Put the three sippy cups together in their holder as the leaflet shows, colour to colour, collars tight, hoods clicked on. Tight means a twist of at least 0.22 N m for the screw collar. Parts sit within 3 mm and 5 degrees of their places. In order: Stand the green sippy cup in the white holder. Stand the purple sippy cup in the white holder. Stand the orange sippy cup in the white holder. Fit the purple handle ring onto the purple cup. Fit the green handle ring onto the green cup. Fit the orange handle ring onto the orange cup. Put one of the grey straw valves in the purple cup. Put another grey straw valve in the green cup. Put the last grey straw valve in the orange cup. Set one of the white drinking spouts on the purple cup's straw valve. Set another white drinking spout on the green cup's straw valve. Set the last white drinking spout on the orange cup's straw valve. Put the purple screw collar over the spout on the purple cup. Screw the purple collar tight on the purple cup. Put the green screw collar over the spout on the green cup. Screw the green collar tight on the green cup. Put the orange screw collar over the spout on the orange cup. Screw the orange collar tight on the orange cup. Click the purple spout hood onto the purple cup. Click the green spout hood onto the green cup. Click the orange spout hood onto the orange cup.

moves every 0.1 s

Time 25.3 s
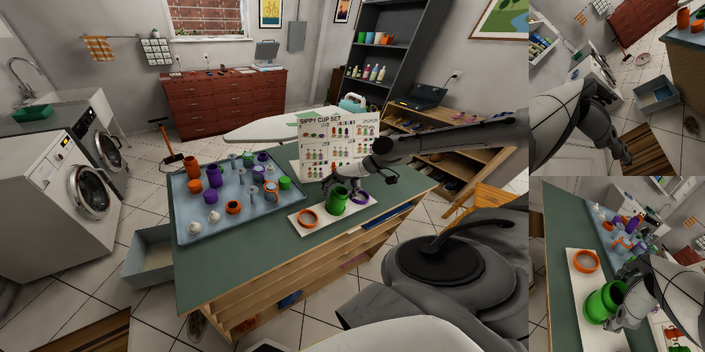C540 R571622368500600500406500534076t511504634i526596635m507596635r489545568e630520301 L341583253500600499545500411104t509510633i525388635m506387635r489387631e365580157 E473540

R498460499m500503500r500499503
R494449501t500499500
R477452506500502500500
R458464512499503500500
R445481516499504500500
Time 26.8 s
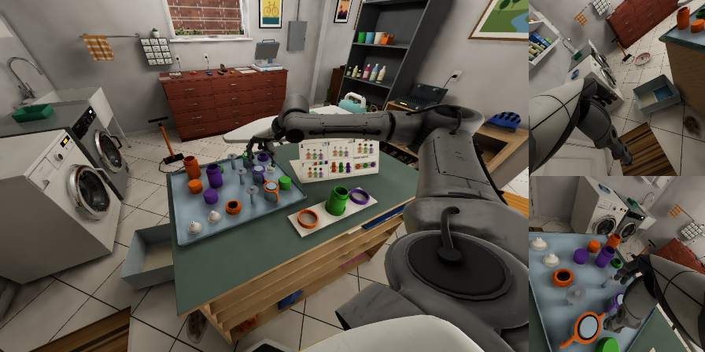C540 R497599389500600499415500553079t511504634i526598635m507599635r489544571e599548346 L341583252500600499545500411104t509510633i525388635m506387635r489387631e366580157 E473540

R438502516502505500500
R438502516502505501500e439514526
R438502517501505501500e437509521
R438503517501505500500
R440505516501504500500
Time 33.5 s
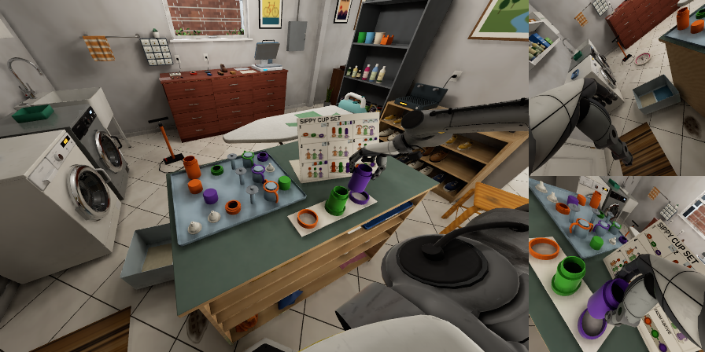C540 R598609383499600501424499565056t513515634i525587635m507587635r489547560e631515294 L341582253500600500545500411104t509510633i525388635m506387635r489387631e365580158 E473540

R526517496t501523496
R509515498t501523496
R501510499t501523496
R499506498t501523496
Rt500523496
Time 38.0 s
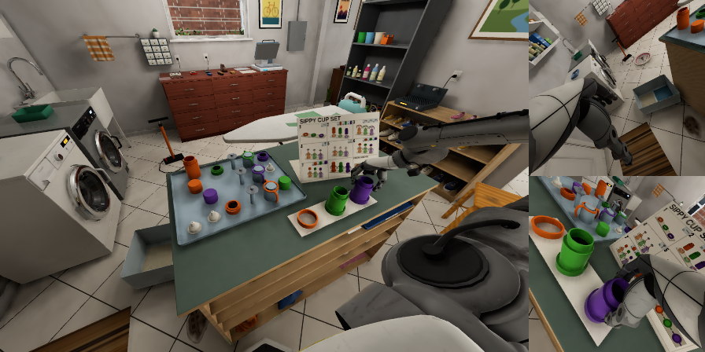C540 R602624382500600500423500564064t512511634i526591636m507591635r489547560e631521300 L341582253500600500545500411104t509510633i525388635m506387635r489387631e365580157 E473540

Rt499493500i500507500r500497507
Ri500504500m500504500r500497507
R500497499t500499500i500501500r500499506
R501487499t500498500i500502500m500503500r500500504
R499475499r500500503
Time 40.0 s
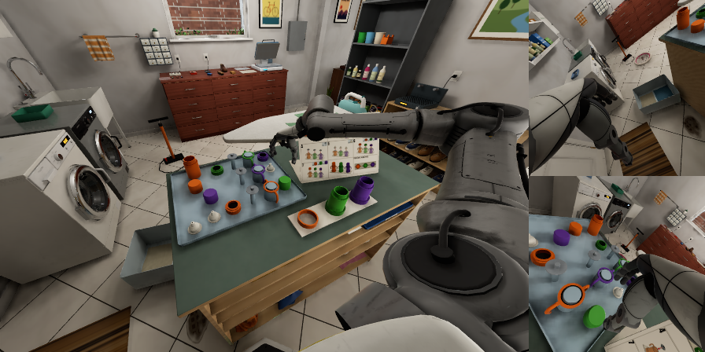C540 R515601400500600500424500565078t511504634i526598636m507598635r489543571e613543335 L341583253500600499545500411104t509510633i525388635m506387635r489387631e365580157 E473540

R437500512
R437500511
R437500511e446517532
R437500512e442512529
R437500512
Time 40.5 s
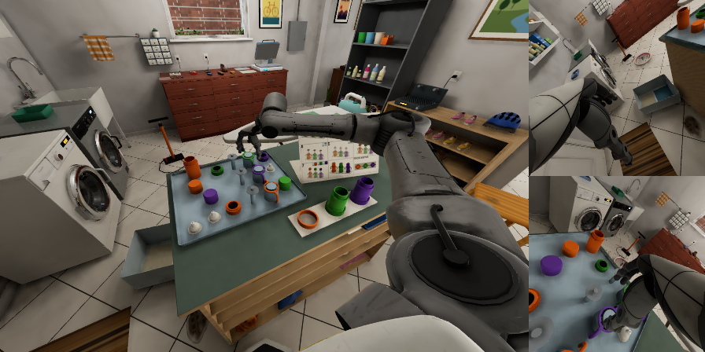C540 R481601407499600499424500565078t511504634i526598636m507598635r489543571e585553353 L341583252500600499545500411104t509510633i525388635m506387635r489387631e366580157 E473540

R438500512
R438499512
R438500512501500500500
R437500512
R437499512
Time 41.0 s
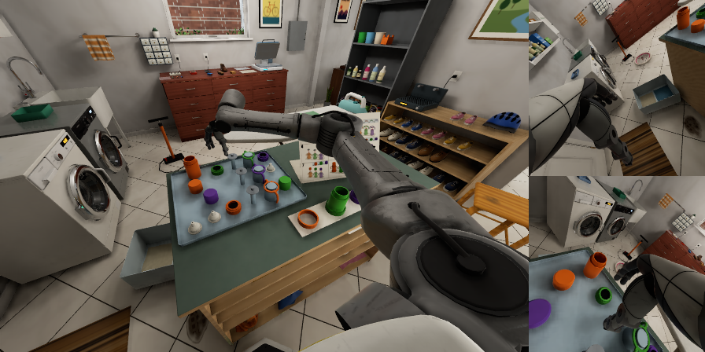C540 R447601413500600499424501565078t511504634i526598636m507598635r489543571e551557360 L341583252500600499545500411104t509510633i525388635m506387635r489387631e366580157 E473540

R438499512e427498495
R439500512e422496489
R441503512e418497480
R451511510
R463517508
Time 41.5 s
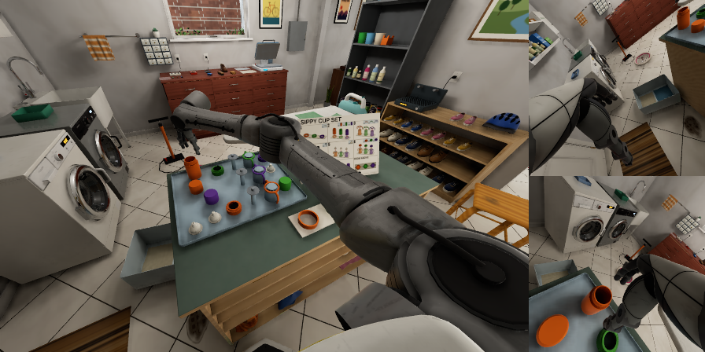C540 R416605420500600498424501565078t511504634i526598636m507598635r489543571e511556353 L342584252500600500545500411104t509510633i525388635m506387635r489387631e367580157 E473540

R479520505
R493517501
R501512501
R503508500
hold
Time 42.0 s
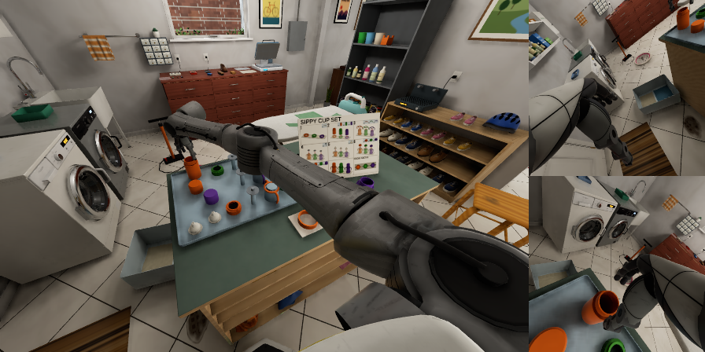C540 R412612421500600500424500565078t511504634i526598636m507598635r489543571e496559345 L342583252500600500545500411104t509510633i525388635m506387635r489387631e366580157 E473540

hold
hold
hold
R504499498
hold
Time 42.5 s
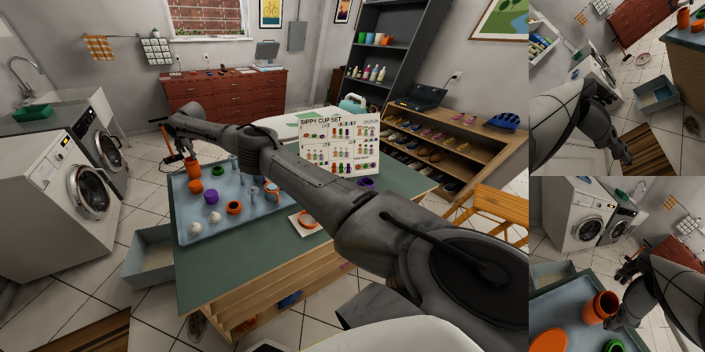C540 R412612421500600500424500565078t511504634i526598636m507598635r489543571e497559345 L342583252500600500545500411104t509510633i525388635m506387635r489387631e367580157 E473540

R504501497t500501500i500499500m500498500
R505507497500501500500t501503500i500496500m500496500
R507515497
R506520497t500500499i499500500m500499500
R504522498t500506500i500497500m500496500r500500499
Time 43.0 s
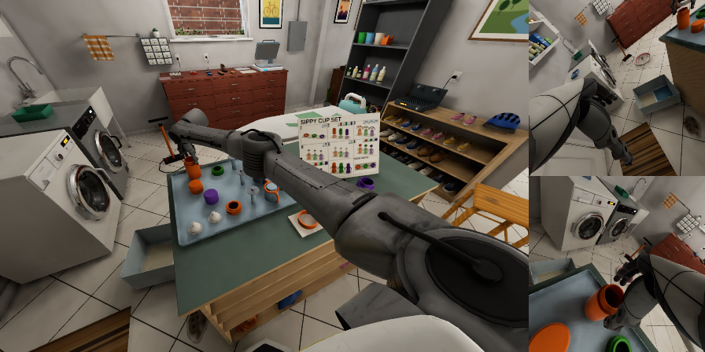C540 R413620421500600500424500565073t511506634i525596636m507595635r489543571e499563346 L342583252500600500545500411104t509510633i525388635m506387635r489387631e367580157 E473540

R502518497500500500500t500501500i500499500m500499500r500500501
R502512498t500503500m500498500
R502506498t500510500i500495500m500495499r500500499
Rt500503500i500497500m500496500r499500500
Rt501504500i500496500m500495500r499500500
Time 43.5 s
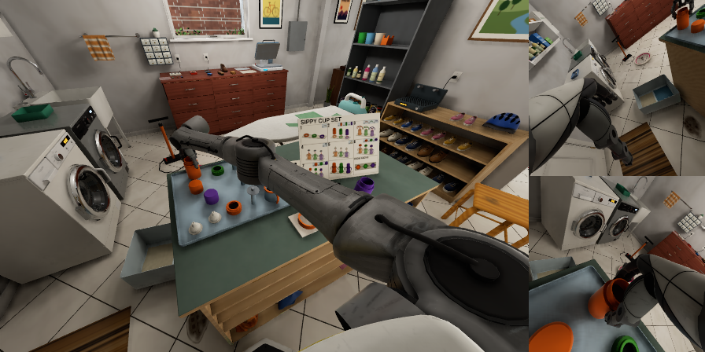C540 R413625421500600500424500565061t512513634i526591636m507590635r489543571e496566343 L342583252500600500545500411104t509510633i525388635m506387635r489387631e367580157 E473540

Rt500499500i500495500m500501500r500500501
Rt500499500m500501500
R503499497t500501500i500500499m500499500
Rt501510499i500498499m500495499r500500499
Rt501519498i499494500m500491499r500500497
Rt501523497i499490500m500489498
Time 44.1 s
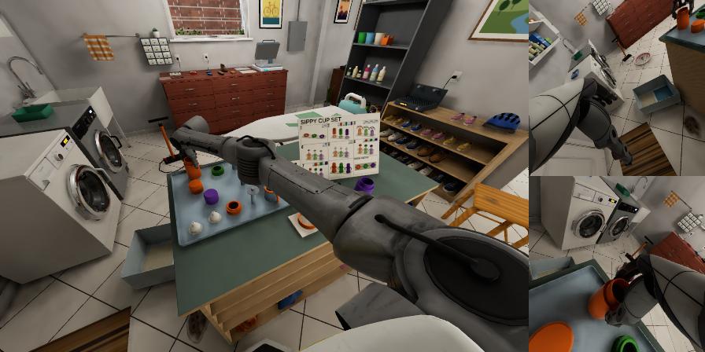C540 R413625421500600500424500565057t513515634i526589635m507588635r489544570e496566343 L342583252500600500545500411104t509510633i525388635m506387635r489387631e367580157 E473540

Rt501520497i499489499r500500497
Rt501522497i499487499m500487498r500500497
Rt501522497r500500497
R504491497t501522497m500488498r500500497
R506480496500499500500t501522497r500501497
R514469492500497500500t501523496r500501497e535488522
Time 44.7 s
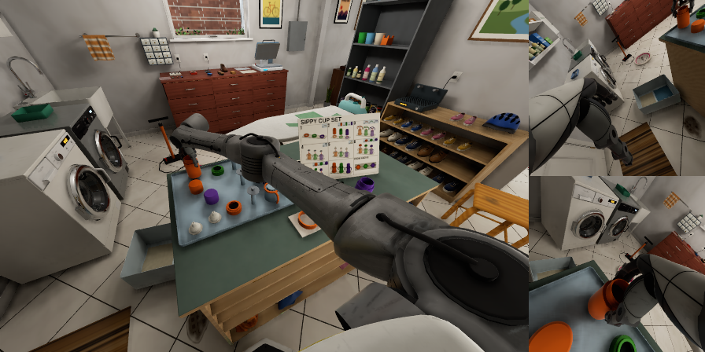C540 R414621421500600500424500565056t513515634i526587636m507587635r489544564e500565346 L342583252500600500545500411104t509510633i525388635m506387635r489387631e367580157 E473540

R526461486500494500500t501523496r500501497e555484529
R540462480499491500500t501523496i498489499
R549469475499488501500t501523497r500501498
R554479471498486500500t501523497
R556486470498486500500t501523496r500502499
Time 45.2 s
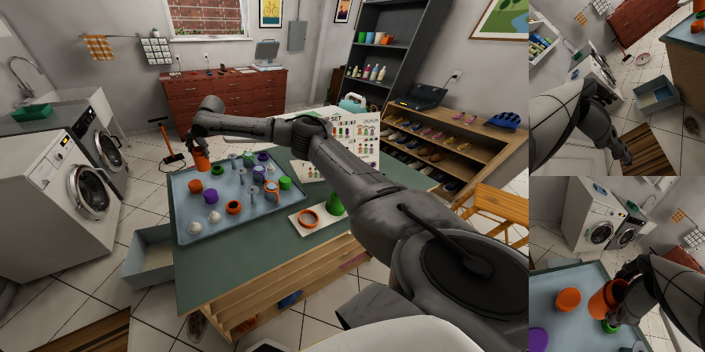C540 R433604410500600502414499551056t513515634i526587636m507587635r489545561e536559359 L342582252500600500545500411104t509510633i525388635m506387635r489387631e366580157 E473540

R556490470498486500500t501523496e564494503
R557493470498485499500t501523496e561493498
R558494470498485499500t501523496e559491494
R557494470498486500500t501523496
R557494470498486500500t501523496
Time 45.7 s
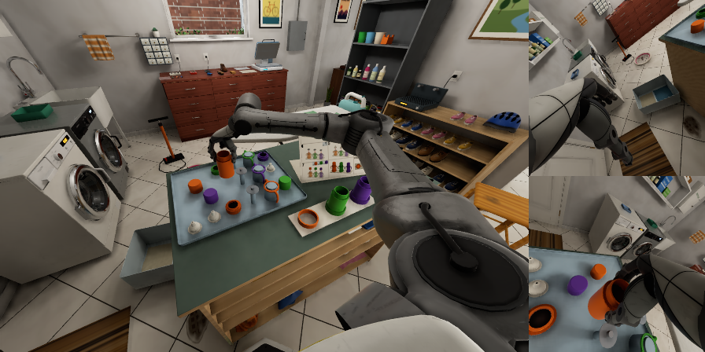C540 R460601395500600502404499529056t513515634i526587636m507587635r489547560e571555357 L341582252500600500545500411104t509510633i525388635m506387635r489387631e366580157 E473540

R557494470498485499500t501523496
R558494470498485499500t501523496
R557493471498485500500t501523496
R557494471498486500500t501523496
R557494470498486499500t501523496
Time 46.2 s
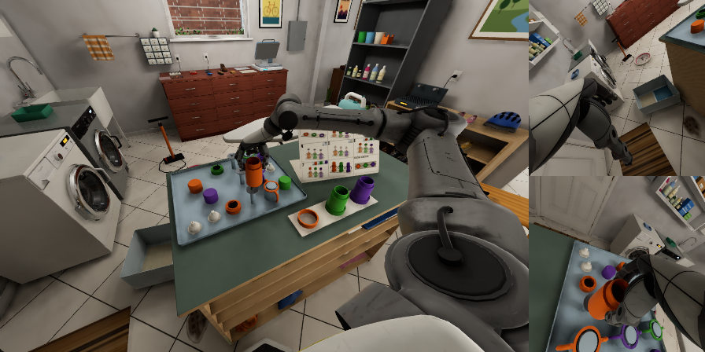C540 R493597378499600501400499501056t513515634i526587636m507587635r489547560e600548345 L341582252500600500545500411104t509510633i525388635m506387635r489387631e366580157 E473540

R557494470498485499500t501523496e540478469
R556494470499485499500t501523496
R556496470499486500500t501523496
R557499470498486500500t501523496
R555507471498486499500t501523496
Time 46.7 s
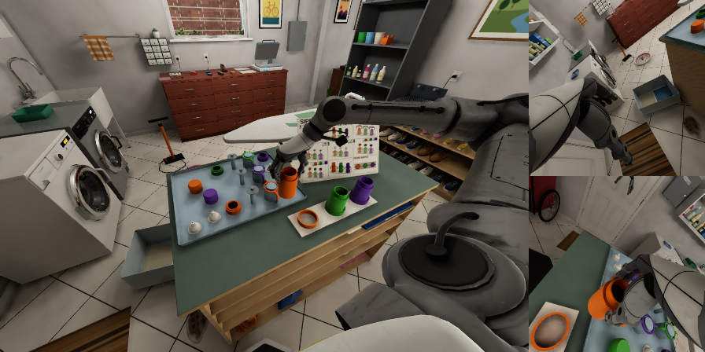C540 R523597362499600501403500474056t513515634i526587636m507587635r489547560e621535325 L341583253500600500545500411104t509510633i525388635m506387635r489387631e366580157 E473540

R552517473499486499500t501523496
R541528479499489500500t501523496
R526537487499493500500t501523496
R514534493499496499500t501523496
R506523498t501523496
